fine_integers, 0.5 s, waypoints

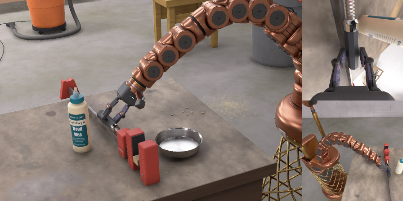R 805 194 68, 66 19 -72, 65 32 69, 35. Camera 632 1598 812, 2 -90 -44, -100 0 -4
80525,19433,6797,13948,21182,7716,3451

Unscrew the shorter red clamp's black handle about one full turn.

80188,19267,6509,12989,18452,10336,2535
